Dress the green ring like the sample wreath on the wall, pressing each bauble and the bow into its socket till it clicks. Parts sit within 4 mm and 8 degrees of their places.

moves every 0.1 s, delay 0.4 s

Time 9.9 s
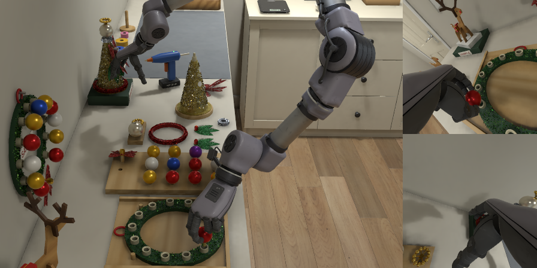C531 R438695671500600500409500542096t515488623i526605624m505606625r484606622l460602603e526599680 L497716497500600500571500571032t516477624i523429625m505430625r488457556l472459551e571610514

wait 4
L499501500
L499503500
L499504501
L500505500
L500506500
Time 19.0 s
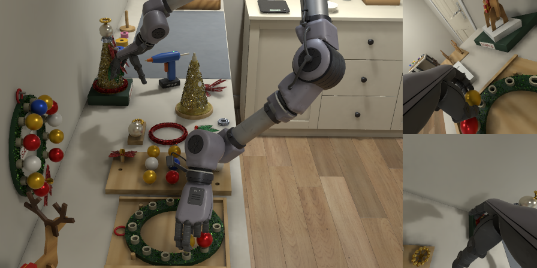C531 R438694671500600500409500542096t515488623i526605624m505606625r484606622l460602603e526599680 L486716491500600500526500597033t515476624i523428625m505430625r488457556l472460551e559619520

L500504501
L500505500
L500505500
L500506500
L500506500
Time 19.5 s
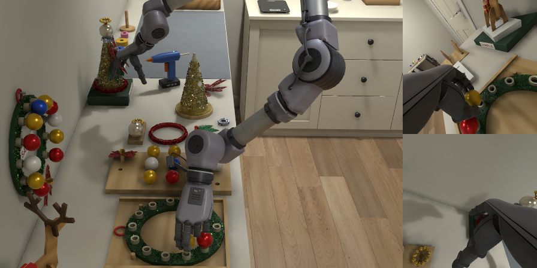C531 R438695671500600500409500542096t515488623i526605624m505606625r484606622l460602603e526599680 L486717492500600500526500597033t515476624i523428625m505430625r488457556l472460551e559619521

L500506500
L500506500
L500506500
L501507500
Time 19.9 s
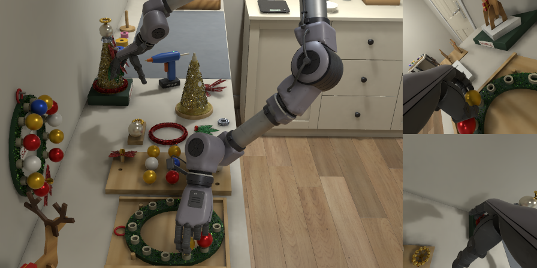C531 R438695671500600500409500542096t515488623i526605624m505606625r484606622l460602603e526599680 L486719492500600500526500597033t515476624i523428625m505430625r488457556l472460551e558621523

L501500501
hold
hold
hold
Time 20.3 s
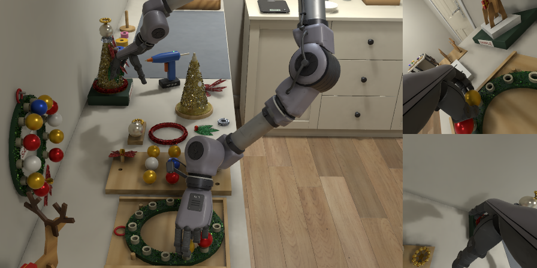C531 R438694671500600500409500542096t515488623i526605624m505606625r484606622l460602603e526599680 L486721491500600500526500597033t514477624i523429625m505430625r488457556l472460551e557623524

L500500500
hold
hold
L500499500
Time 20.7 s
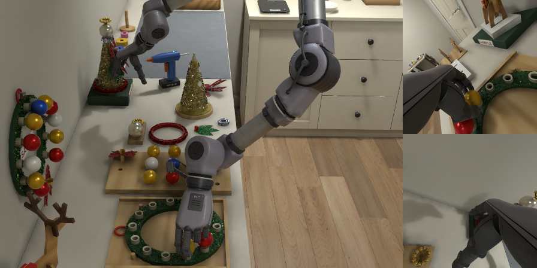C531 R438694671500600500409500542096t515488623i526605624m505606625r484606622l460602603e526599680 L486720492500600500526500597033t514477624i523429625m505430625r488457556l472460551e558622524

L500498500
L500498500
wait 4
L499499499
hold
hold
hold
L500501500t502484497i499508499m500507498
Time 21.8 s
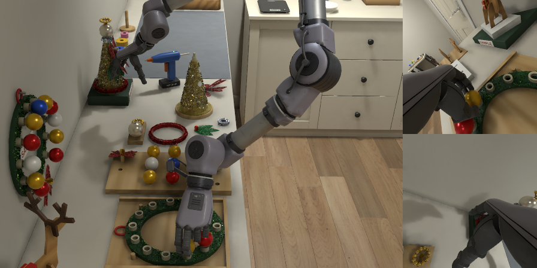C531 R438695671500600500409500542096t515488623i526605624m505606625r484606622l460602603e526599680 L486720492500600500526500597033t514477624i523429625m505430625r488457556l472460551e558622523

Lt500495499i500502499m500502499
L500500500t500501500i500499500m500499500
L500496500
L499486501t500501500
L498476505t500501500i500499500m500499500
L494474519500502500500t500504500i500496500m500496500r500501502l500501502
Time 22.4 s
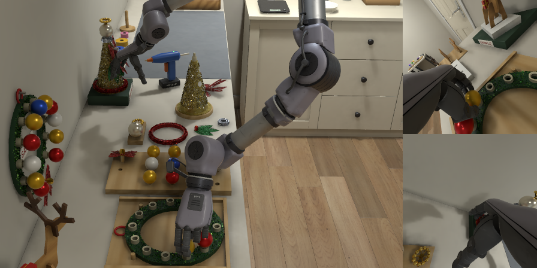C531 R438695671500600500409500542096t515488623i526605624m505606625r484606622l460602603e526599680 L486720492500600500526500597034t514477624i523428625m505429625r488457556l472460551e558622524

L490479534500505500500t501506500i501494500m500494500r500501505l500501504
L487489544500510500500i500496500m500495500r500501506l501502505
L486497547500514500500r500501506l500501505
L486502548500517500500r500501505l500501504
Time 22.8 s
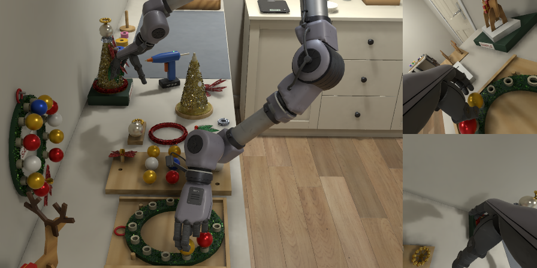C531 R438695671500600500409500542096t515488623i526605624m505606625r484606622l460602603e526599680 L485713493500600500526500597037t514479624i523427625m505428625r488457556l472460551e559617518

L485502548500518500500r500501504l500500503
L486502546500518500500
L486502545501518500500l500500501
L486503547501518500500
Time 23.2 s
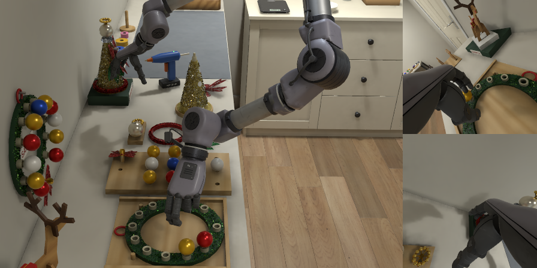C531 R438695671500600500409500542096t515488623i526605624m505606625r484606622l460602603e526599680 L480709512500600500541500591047t515484624i523422625m505422625r489459563l473462557e563622524

L485502546500518500500
L485502547500518500500
L486502546501518500500
L486502546501518500500
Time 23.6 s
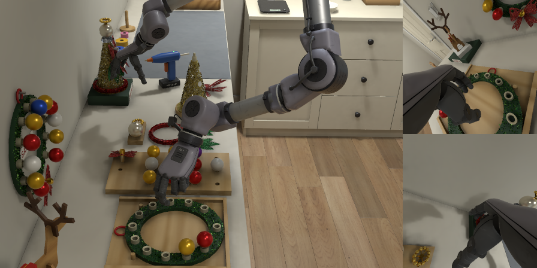C531 R438695671500600500409500542096t515488623i526605624m505606625r484606622l460602603e526599680 L475710532500600500564500577047t515484624i523422625m505422625r489460566l473462559e565630535

L486501546500518500500
L486501547500518500500
L486502546501517500500
L486502546501515500500
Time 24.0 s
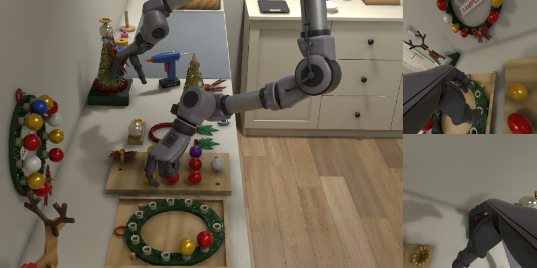C531 R438695671500600500409500542096t515488623i526605624m505606625r484606622l460602603e526599680 L470711552500600500582500557047t515484624i523422625m505422625r489460566l473462559e565637548

L487502542501511500500
L490501534501507500500
L493501523500503500500
L496501512
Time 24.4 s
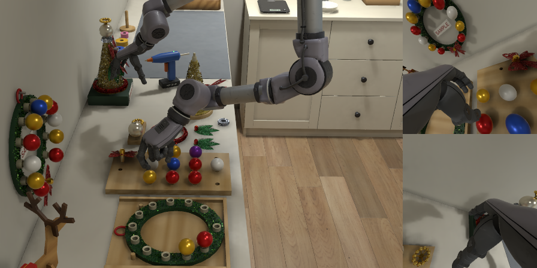C531 R438695671500600500409500542096t515488623i526605624m505606625r484606622l460602603e526599680 L464711572500600500594500535047t515484624i523422625m505422625r489460566l473462559e563642561

hold
hold
hold
L501506499
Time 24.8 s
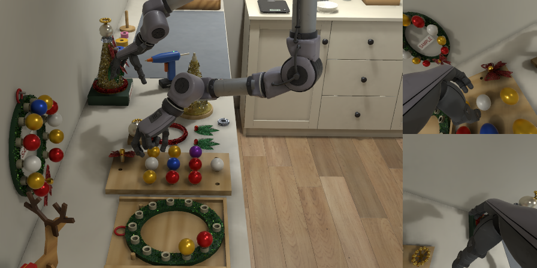C531 R438695671500600500409500542096t515488623i526605624m505606625r484606622l460602603e526599680 L461712585500600500597500526047t515484624i523422625m505422625r489460566l473462559e561644571

L501514499
L500520499
L500522500t500499500i500502500m500501500
L501519500t500495500i500505500m500505500
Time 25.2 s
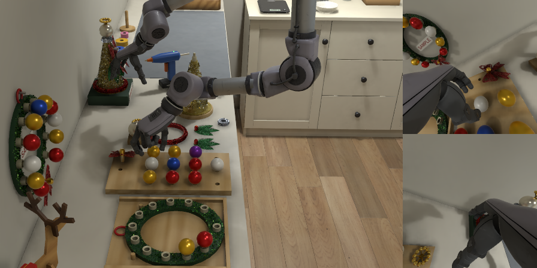C531 R438695671500600500409500542096t515488623i526605624m505606625r484606622l460602603e526599680 L461712585500600500597500526047t515484624i523422625m505422625r489460566l473462559e560644571

L501514500t500492500i499508500m500508500
L500507500t500489500i499510500m500510500
Lt500495500i500502500m500502500
Lt501487497i500505498m500503498r500500498l500500498
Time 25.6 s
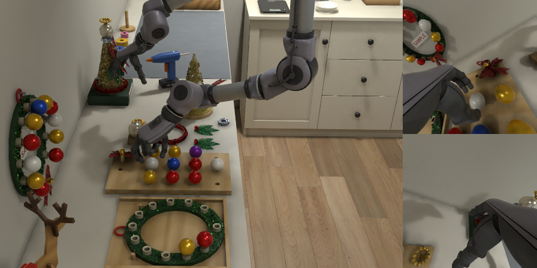C531 R438694671500600500409500542096t515488623i526605624m505606625r484606622l460602603e526599680 L461721585501600500597500526046t515484624i523423625m505423625r489460566l473462559e558644572

Lt502478494i499509497m500507497r500500497
L500499499t502478494i499511498m500509497l500500497
L499496499t502478494i499514497m500511497r500500497
L500487500r500500497l500500498
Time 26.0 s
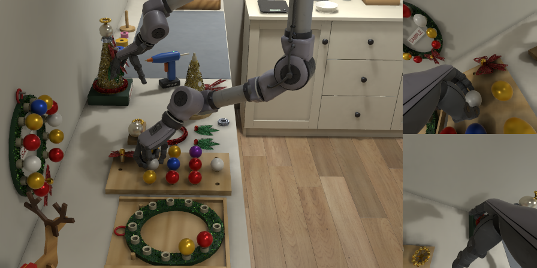C531 R438694671500600500409500542096t515488623i526605624m505606625r484606622l460602603e526599680 L461723585500600500597500526035t515479625i523428626m505429625r489460566l473462559e557644573

L500477498i499514497l500500498
L502466490500499500500t503478494r500500497l500500498
L503461479500498500500
L506469466500496500500r500499497l500499498
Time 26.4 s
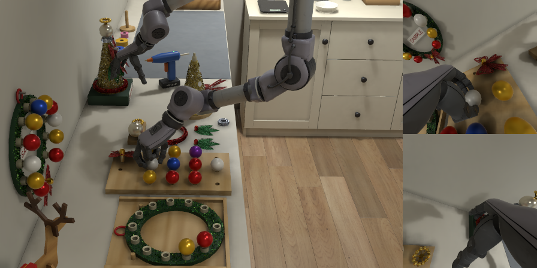C531 R438695671500600500409500542096t515488623i526605624m505606625r484606622l460602603e526599680 L461722585500600500596500526032t515476624i523428625m505429625r489460562l473462556e558644572

L508479454500493500500
L509491448500491500500
L509497445500490500500r500499499l500499498
L509500446500490500500
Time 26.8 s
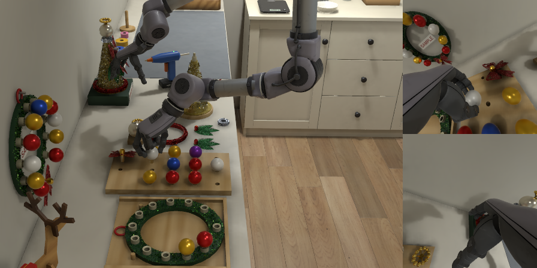C531 R438694671500600500409500542096t515488623i526605624m505606625r484606622l460602603e526599680 L462708579500600500596500528032t515476624i523429625m505430625r489460559l473462554e563642562

L509500445500490500500
L509500446500490500500r500499499l500499499
L509500445499490500500
L510500445499490500500
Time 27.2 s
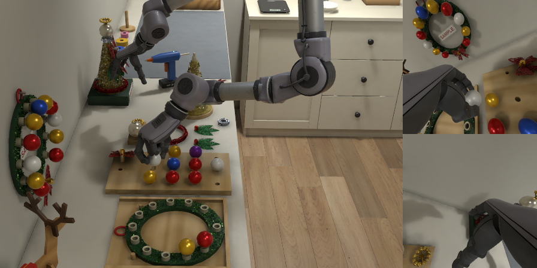C531 R438694671500600500409500542096t515488623i526605624m505606625r484606622l460602603e526599680 L465704557500600500591500541032t515476624i523429625m505430625r488458557l473461552e563634541

L509500446500490500500
L509500446500490500500
L509500445499490500500
L510501446499490500500
